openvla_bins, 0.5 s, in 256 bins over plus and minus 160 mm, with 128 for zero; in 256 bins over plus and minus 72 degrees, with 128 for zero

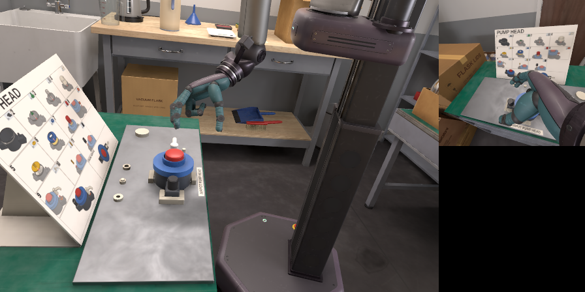R -48 -50 714, -7 97 -22, -99 -9 -9, 80, tips 15 -1 125, 24 94 125, 6 94 126, -10 40 66, -21 39 59. Camera 512, 12 -86 -49

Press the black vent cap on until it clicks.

129 127 128 127 128 128 213 128 128 128 128 128 128 128 128 128 128 128 128 128 128 128
